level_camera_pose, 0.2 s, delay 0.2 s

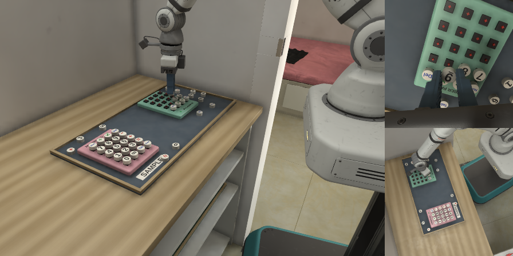R -54 398 920, 1 100 0, 9 0 100, 19. Base. Camera 482, 2 51 86, 100 -4 0
R486599480501600500509500600019 B500500500

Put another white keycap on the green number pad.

R486600480501600499506501600000
